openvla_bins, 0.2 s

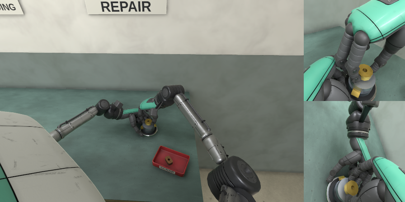R -14 88 845, 4 75 66, -84 -34 43, 24, tips 15 27 124, 24 66 126, 6 66 125, -10 40 64, -22 39 58. L -26 124 880, 58 80 15, -59 54 -60, 46, tips 16 -8 125, 15 -94 126, 6 -45 63, -10 -43 56, -22 -41 51. Base. Camera 687, -2 -75 -66

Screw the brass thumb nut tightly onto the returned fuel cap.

128 128 128 130 187 181 23 128 130 128 128 127 128 128 127 128 128 128 127 128 128 127 128 128 128 128 128 128 82 128 128 128 128 128 128 128 128 128 128 128 128 128 128 128 128 128 128
